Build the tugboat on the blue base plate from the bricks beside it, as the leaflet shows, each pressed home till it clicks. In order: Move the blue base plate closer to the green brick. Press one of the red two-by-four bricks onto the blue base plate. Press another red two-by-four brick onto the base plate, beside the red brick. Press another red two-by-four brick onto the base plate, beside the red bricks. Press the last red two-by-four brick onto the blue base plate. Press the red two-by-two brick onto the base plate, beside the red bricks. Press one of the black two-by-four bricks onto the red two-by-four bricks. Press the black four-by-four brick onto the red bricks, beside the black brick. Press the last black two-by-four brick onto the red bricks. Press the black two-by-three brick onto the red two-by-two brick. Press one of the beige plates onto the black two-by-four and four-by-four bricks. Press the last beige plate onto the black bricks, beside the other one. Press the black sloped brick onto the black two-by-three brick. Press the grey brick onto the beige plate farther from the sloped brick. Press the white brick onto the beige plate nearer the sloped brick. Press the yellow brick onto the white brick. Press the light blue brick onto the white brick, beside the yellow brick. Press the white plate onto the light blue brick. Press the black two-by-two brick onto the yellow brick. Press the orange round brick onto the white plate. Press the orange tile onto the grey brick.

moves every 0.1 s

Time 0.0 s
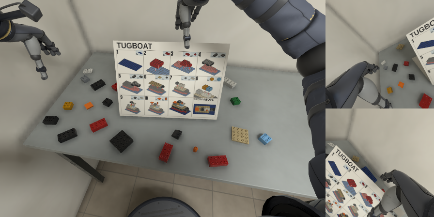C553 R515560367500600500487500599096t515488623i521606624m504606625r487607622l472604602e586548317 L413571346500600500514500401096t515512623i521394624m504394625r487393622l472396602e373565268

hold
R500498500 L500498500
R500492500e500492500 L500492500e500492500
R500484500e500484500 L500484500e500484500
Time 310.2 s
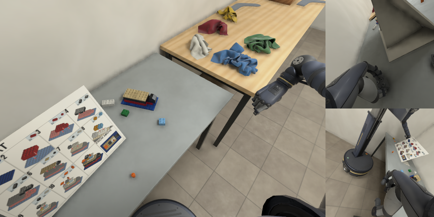C553 R606635347500600500414500449025t516519606i516575608m506544574r490540566l478539559e620570287 L336660263501600502459502409026t515474624i524433625m507433625r490460560l479460554e376585192

R500484500 L500484500
R500480500 L500475499500502500500r500499498l500499498
R500479499 L500468500500504500500
R501480499 L500460501500505500500
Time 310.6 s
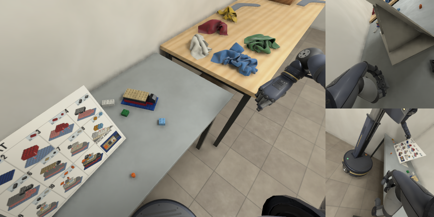C553 R606627347500600501414500449025t516519606i516575608m506544574r490540566l478539559e621567286 L336649263501600502457502410026t515474624i524433625m507433625r490459557l479459552e375580189

R500484500 L500453500500505499500r499499499l500499499
R500492500 L501450500500506499500
L501450500500507500500
L500449501499508500500r500498499e495487502
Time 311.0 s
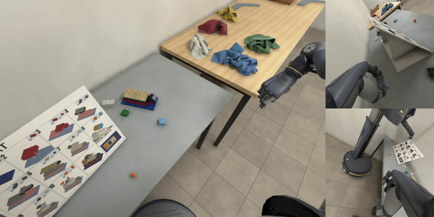C553 R606622347500600500414500449025t516519606i516575608m506544574r490540566l478539559e622566286 L336628263501600503449503414026t515474624i524433625m507433625r490459556l478459551e374573187

L501449501499508500500e493489506
L503450502499508500500e493490507
L505450504499508500500
L511452507499508499500
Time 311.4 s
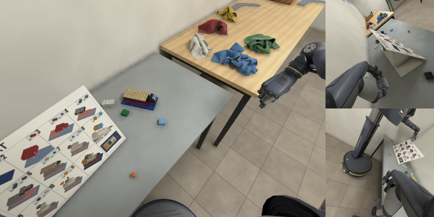C553 R606622347500600500414500449025t516519606i516575608m506544574r490540566l478539559e622566286 L338605264501600501439501421026t515474624i524433625m507433625r490457556l478458551e371568189

L517454510500509499500
L523459515500509500500
L529465519499509500500
L535473522499509500500e493496515
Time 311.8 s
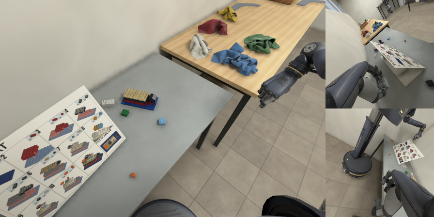C553 R606622347500600500414500449025t516519606i516575608m506544574r490540566l478539559e622566286 L348587270501600501428501430026t515474624i524433625m507433625r490457556l478458551e367563194

L539480524500508500500e494497514
L541487525500508500500
L543492526500508500500
L543496527500508499500
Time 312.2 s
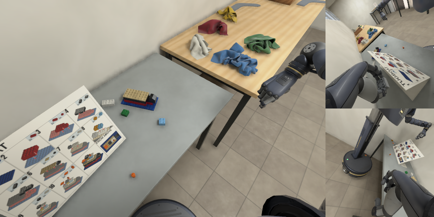C553 R606623347500600500414500449025t516519606i516575608m506544574r490540566l478539559e622566286 L366580282500600500420500440026t515474624i524433625m507433625r490457556l478458551e365560200

L543499527500508499500
L543501527500508500500
L543500526501508500500
L543500526501507499500
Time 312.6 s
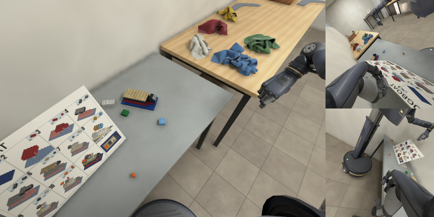C553 R606623347500600500414500449025t516519606i516575608m506544574r490540566l478539559e622566286 L385580293500600500413500451026t515474624i524433625m507433625r490457556l478458551e362554210

L542500526500506499500
L539500524500506500500
L534500521501505500500
L527500517501503500500
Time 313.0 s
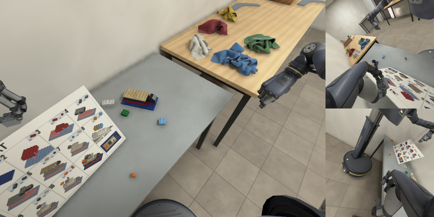C553 R606623346500600500414500449025t516519606i516575608m506544574r490540566l478539559e622566286 L402580304500600499409499459026t515474624i524433625m507433625r490457556l478458551e360548223

R500499500 L519500512501502500500
L510500506
hold
L500500500500500499500
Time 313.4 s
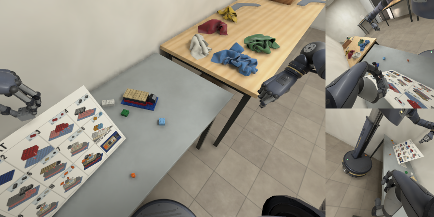C553 R606622347500600500414500449025t516519606i516575608m506544574r490540566l478539559e622566286 L408580307500600500408500460026t515474624i524433625m507433625r490457556l478458551e360546227

Lt504471490i497515495
hold
hold
B500500493
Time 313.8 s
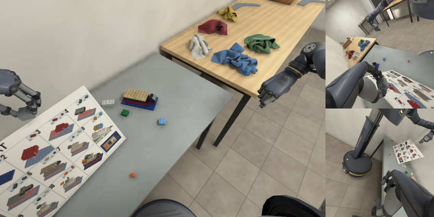C553 R606622347500600500414500449025t516519606i516575608m506544574r490540566l478539559e622566286 L408580307500600500408500461026t515474624i523433625m507433625r490457556l478458551e360546228

B500500481
R501500499 B500500467
B500500456
R502501499 L502499501 B500500446
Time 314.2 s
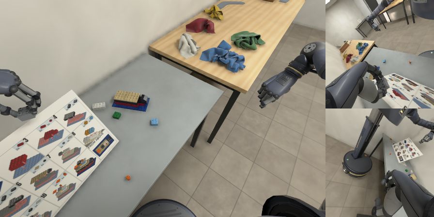C553 R606622347500600500414500449025t516519606i516575608m506544574r490540566l478539559e622566286 L408580307501600500408500460026t516474624i523433625m507433625r490457556l478458551e360546227

B500500438
R501500499 B500500431
B500500427
B500500426
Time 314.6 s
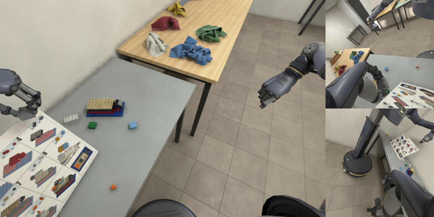C553 R606622346500600500414500449025t516519606i516575608m506544574r490540566l478539559e622566285 L408580308500600500408500461026t516474624i523433625m507433625r490457556l478458551e360546228

L501500500 B500500428
B500500432
R500499500 B500500438
B500500446
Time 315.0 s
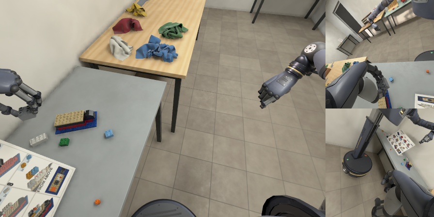C553 R606623346500600500414500449025t516519606i516575608m506544574r490540566l478539559e622566285 L408580308500600500408500461026t516474624i523433625m507433625r490457556l478458551e360546228

R499499500 L499500499 B500500456
B500500467
L499500499 B500500480
R498500501 B501500492
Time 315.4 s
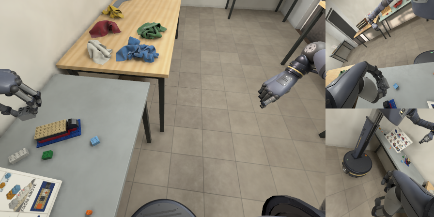C553 R606622346500600500414500449025t516519606i516575608m506544574r490540566l478539559e622566285 L408580308500600500408500461026t516474624i523433625m507433625r490457556l478458551e360546228

L498500499 B507500500
B517500501
B529500500
B540500500
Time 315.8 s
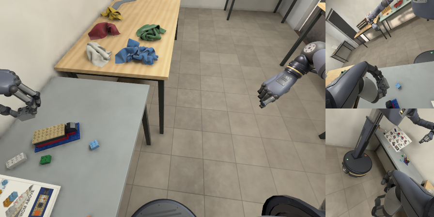C552 R606622347500600501414500449025t516519606i516575608m506544574r490540566l478539559e622566287 L408580308500600501408501460026t516474624i523433625m507433625r490457556l478458551e360546229

B549500500
B555500500
B560500500
B564500500
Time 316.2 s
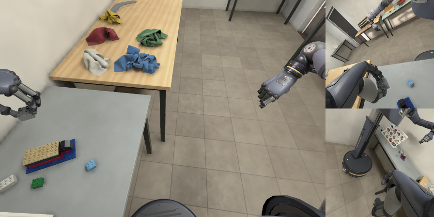C553 R606622347500600500414500449025t516519606i516575608m506544574r490540566l478539559e622566286 L408580307500600500408500460026t516474624i523433625m507433625r490457556l478458551e360546228

B565500500
L500500501 B563500500
B559500500
B553500499
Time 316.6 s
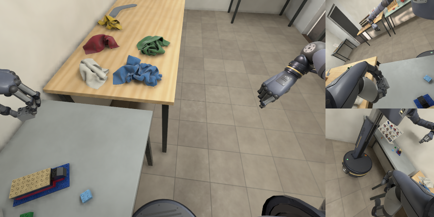C553 R606623346500600500414500449025t516519606i516575608m506544574r490540566l478539559e622566285 L408580307500600500408500461026t516474624i523433625m507433625r490457556l478458551e360546227

B545500499
B536500500
B526500500
Lt502471489i499515495 B514500500
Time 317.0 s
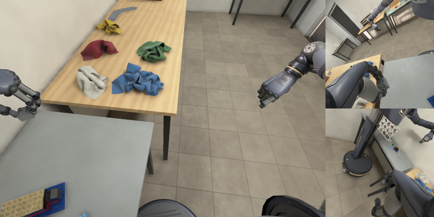C553 R606623346500600500414500449025t516519606i516575608m506544574r490540566l478539559e622566285 L408580307500600500408500461026t516474624i523433625m507433625r490457556l478458551e360546226

B504500501
B500500506
B499500512
B499500519
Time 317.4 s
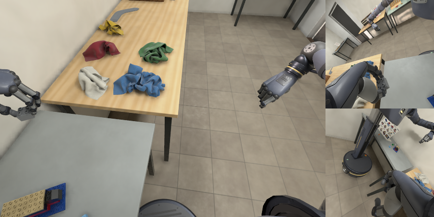C553 R606622347500600501414500449025t516519606i516575608m506544574r490540566l478539559e621566286 L408580307500600500408500461026t515474624i524434625m507433625r490457556l478458551e360546228

B500500526
R498500501 B500500532
L499500499 B500500538
R499499500 B500500544
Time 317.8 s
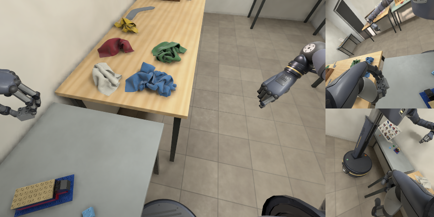C553 R606623347500600500414500449025t516519606i516575608m506544574r490540566l478539559e622566286 L408580307500600500408500461026t515474624i524434625m507433625r490457556l478458551e360546227

B500500549
Lt504471490 B500500554
B500500559
L499500499 B500500564
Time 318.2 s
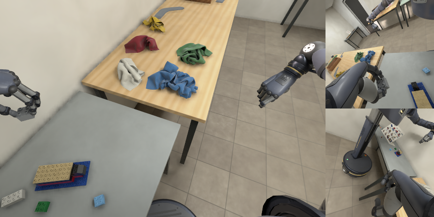C553 R606623347500600500414500449025t516519606i516575608m506544574r490540566l478539559e621566286 L407580307500600500408500460026t515474624i524434625m507433625r490457556l478458551e360546227

B500500568
B500500571
R499500500 B500500574
B500500577
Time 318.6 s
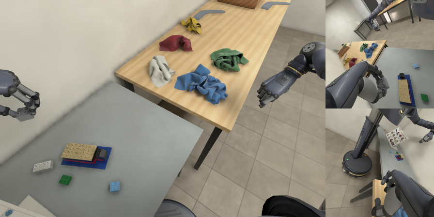C553 R606622347500600500414500449025t516519606i516575608m506544574r490540566l478539559e621566286 L407580307500600500408500460026t515474624i524434625m507433625r490457556l478458551e360546227

B500500580
B500500581
R500499500 B500500582
B500500583
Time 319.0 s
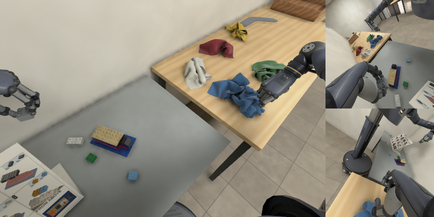C553 R606622347500600500414500449025t516519606i516575608m506544574r490540566l478539559e621566286 L407580307500600500408500460026t515474624i524434625m507433625r490457556l478458551e360546227

B500500584
B500500583
B500500582
B500500580
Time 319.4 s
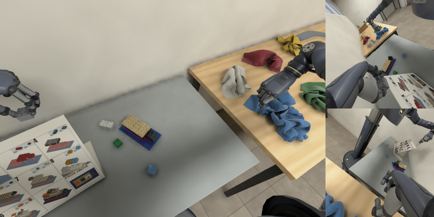C553 R606622347500600500414500449025t516519606i516575608m506544574r490540566l478539559e621566286 L407580307500600500408500460026t515474624i524434625m507433625r490457556l478458551e360546227

B500500579
B500500576
B500500573
B500500569
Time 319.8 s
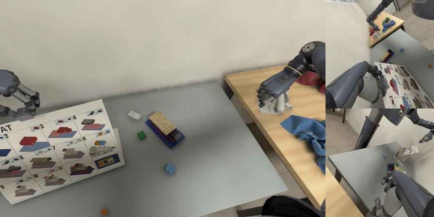C553 R606622347500600500414500449025t516519606i516575608m506544574r490540566l478539559e621566286 L407580307500600500408500460026t515474624i524434625m507433625r490457556l478458551e360546227

B500500565
B500500560
R501500499 B500500556
B500500551
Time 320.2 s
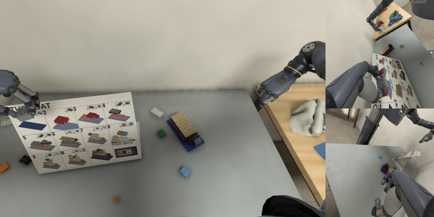C553 R606622347500600500414500449025t516519606i516575608m506544574r490540566l478539559e621566286 L407580307500600500408500460026t515474624i524434625m507433625r490457556l478458551e360546227

B500500545
L501500500 B500500539
Lt505471490 B500500534
B500500528
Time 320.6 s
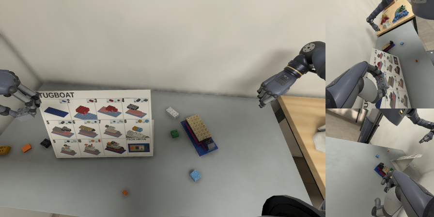C553 R606622347500600500414500449025t516519606i516575608m506544574r490540566l478539559e622566286 L407580307500600500408500461026t515474624i524434625m507433625r490457556l478458551e360546227

R501500499 B500500521
L501499501 B500500514
R501500499 B500500508
hold
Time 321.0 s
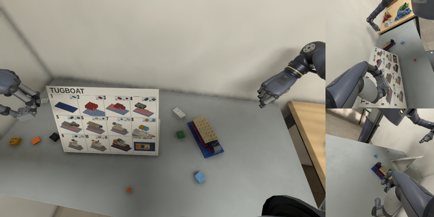C553 R606622347500600500414500449025t516519606i516575608m506544574r490540566l478539559e622566286 L408580307500600500408500461026t516474624i524433625m507433625r490457556l478458551e360546228

hold
hold
L505491501
L511482503
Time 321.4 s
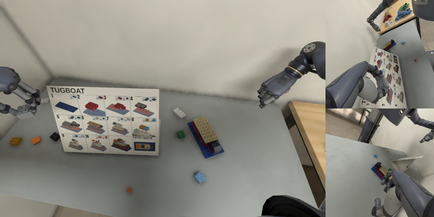C553 R606622347500600500414500449025t516519606i516575608m506544574r490540566l478539559e622566286 L409577308500600500408500460026t516474624i524433625m507433625r490457556l478458551e360545228

L523481506
L535484510
L543490513500501500500
L547495514
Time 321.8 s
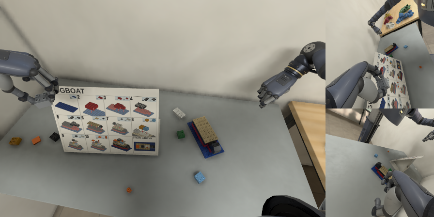C553 R606622347500600500414500449025t516519606i516575608m506544574r490540566l478539559e622566286 L425571312500600500408500461026t516474624i524433625m507433625r490457556l478458551e361540238

L548498514e509483533
R499500500 L548500514500500499500e511482533
L548501513e514484535
L549503514501501499500e517486537
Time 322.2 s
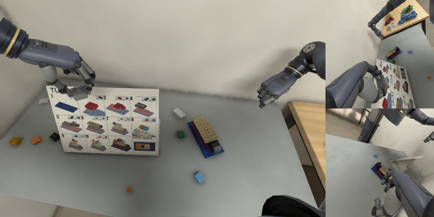C553 R606622347500600500414500449025t516519606i516575608m506544574r490540566l478539559e622566286 L447571319500600500408500462026t516474624i524433625m507433625r490457556l478458551e367533254

L549505515t502471490e520487538
L548508514e523489538
L547511514500501499500e525492537
L546514514e528493536
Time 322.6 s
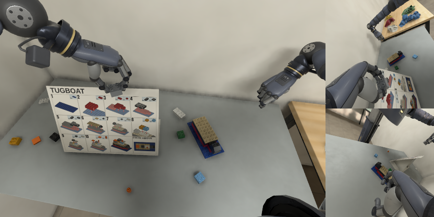C553 R606623347500600500414500449025t516519606i516575608m506544574r490540566l478539559e622566286 L468576325501600499407501463026t516474624i524434625m507433625r490457556l478458551e377528272

L545517514e529495534
L544520513e531498533
L543523513501501499500e532501531
L541526513e535504530
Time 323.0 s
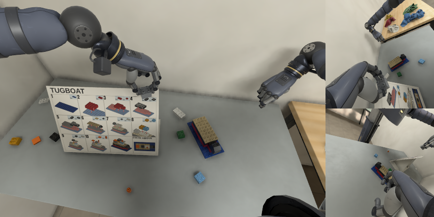C553 R606623347500600500414500449025t516519606i516575608m506544574r490540566l478539559e622566286 L488585331502600499407501465026t515474624i524434625m507433625r490457556l478458551e391526287

L540529512e535508528
L538531512e535512526
L537533512501501499500e535513523
L536534511
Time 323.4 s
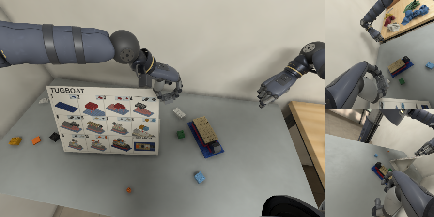C553 R606622347500600500414500449025t516519606i516575608m506544574r490540566l478539559e622566286 L505599335502600500406502466026t515474624i524434625m507433625r490457556l478458551e407531298

L535534511
L534534512
L535535512500500500500e537522514
L535535512500501500500e540524512
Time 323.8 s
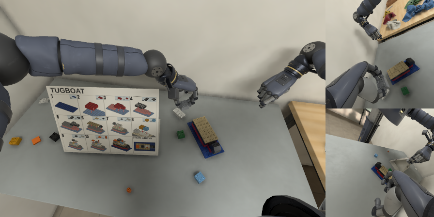C553 R606622347500600500414500449025t516519606i516575608m506544574r490540566l478539559e622566286 L521614340502600499406502466026t515474624i524434625m507433625r490457556l478458551e424540306

R500500500 L535535512
Re500499500 L534535511501500499500e535535505
L532533511e530545501
L527533510e528551497
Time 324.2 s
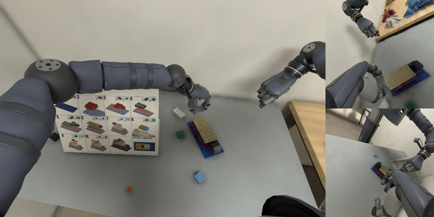C553 R606622347500600500414500449025t516519606i516575608m506544574r490540566l478539559e622566286 L537628344503600499406502467026t515474624i524434625m507433625r490457556l478458551e440556309

L521531508501500500500e524547493
L516529507e521540491
L511526505e516534490
L506522503e511526491
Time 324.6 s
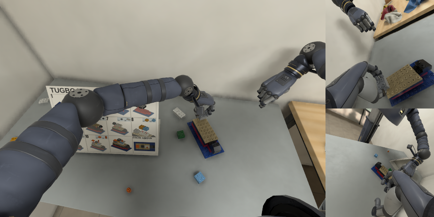C553 R606622347500600500414500449025t516519606i516575608m506544574r490540566l478539559e621566286 L543641347503600499406502467026t515474624i524434625m507433625r490457556l478458551e450574305

L502517502501501500500e507518493
L499513501e503512495
L499507500e500507497
hold
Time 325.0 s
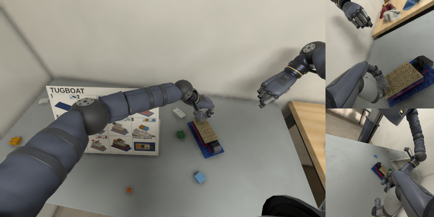C553 R606622347500600500414500449025t516519606i516575608m506544574r490540566l478539559e622566286 L544645347503600500405503468026t515474624i524434625m507433625r490457556l478458551e452580303

hold
hold
L500501499500499500500
L500502498
L500503499
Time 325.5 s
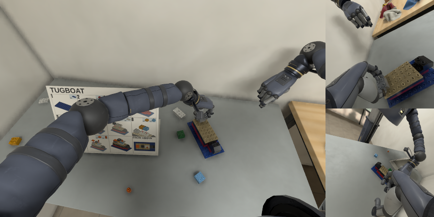C553 R606622347500600500414500449025t516519606i516575608m506544574r490540566l478539559e622566286 L544645347503600500406503467026t515474624i524434625m507433625r490457556l478458551e452580303

L500504500
L501502499
hold
L501500500
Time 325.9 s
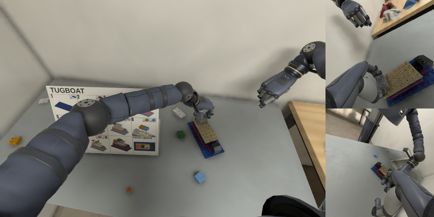C553 R606622347500600500414500449025t516519606i516575608m506544574r490540566l478539559e622566286 L544646347503600500406503467026t515474624i524434625m507433625r490457556l478458551e452581302

L501500501
L499500502
L497501501
L497501500
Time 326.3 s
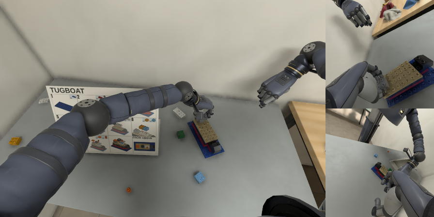C553 R606622347500600500414500449025t516519606i516575608m506544574r490540566l478539559e621566286 L544646347503600500406503467026t515474624i524434625m507433625r490457556l478458551e452581302

L498501498
L499501497t505471490i497515495
L501501498
L501501500
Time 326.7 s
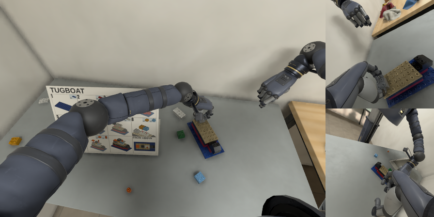C553 R606622347500600500414500449025t516519606i516575608m506544574r490540566l478539559e622566286 L544647346503600500406503467026t515474624i523434625m507433625r490457556l478458551e452581302

L501502501
L500505501
L500508501
L500511501
